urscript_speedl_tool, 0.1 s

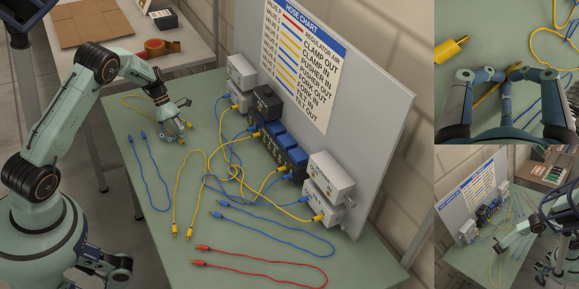R -149 1097 1162, 38 80 -46, -40 -30 -87, 8, tips 0 -11 132, 11 6 131, -11 6 132. Base. Camera 1105, 0 70 72, 100 0 0

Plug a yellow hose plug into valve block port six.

speedl(in_tool([0.014, 0.009, -0.021, -0.18, 0.30, 0.00]), a=5)
rq_move(255)
set_thumb([0.000, 0.000, 0.000])
set_index([0.000, 0.000, 0.000])
set_middle([0.000, 0.000, 0.000])
set_base([0.000, 0.000, 0.00])
